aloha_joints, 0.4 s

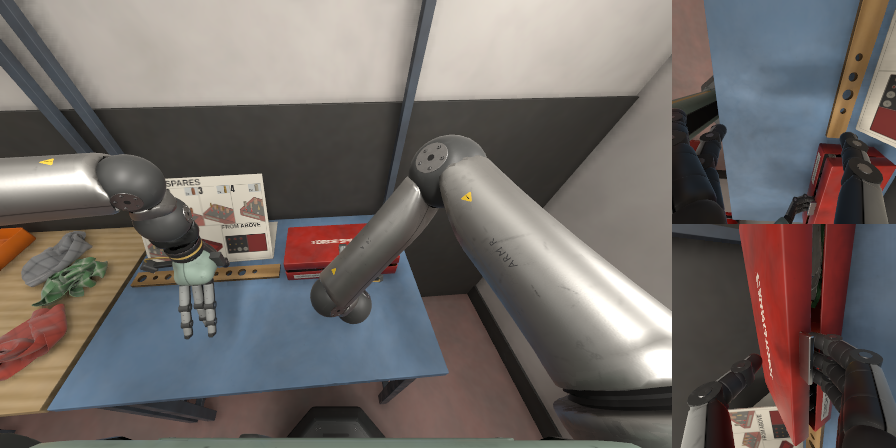R joints 101 -10 -137 114 -78 -60 44, 548 -18 99, 86 7 -51, -51 -5 -86, 50, tips 0 -35 145, 23 33 146, 0 33 146, -23 33 146. L joints 123 58 -122 132 -77 10 -15, 401 285 183, 0 1 -100, 100 9 1, 126, tips 0 76 145, 23 -102 129, 0 -74 146, -23 -102 129. Torso joints 791. Base. Head 0 45. Camera 136 2 670, 70 0 -71, 0 -100 0
[2.145, 1.019, -2.126, 2.307, -1.346, 0.168, -0.259, 1.00, 0.000, 0.076, 0.145, 0.023, -0.102, 0.129, 0.000, -0.074, 0.146, -0.023, -0.102, 0.129, 1.760, -0.171, -2.395, 1.986, -1.353, -1.044, 0.767, 0.40, 0.000, -0.035, 0.145, 0.023, 0.033, 0.146, 0.000, 0.033, 0.146, -0.023, 0.033, 0.146, 0.791, 0.000, 0.000, 0.000, 0.000, 0.785]

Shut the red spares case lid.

[2.147, 1.020, -2.125, 2.308, -1.348, 0.170, -0.258, 1.00, 0.000, 0.076, 0.145, 0.023, -0.102, 0.129, 0.000, -0.074, 0.146, -0.023, -0.103, 0.129, 1.756, -0.159, -2.395, 1.982, -1.314, -1.038, 0.723, 0.37, 0.000, -0.035, 0.145, 0.023, 0.030, 0.146, 0.000, 0.030, 0.146, -0.023, 0.030, 0.146, 0.790, 0.000, 0.000, 0.000, 0.000, 0.785]
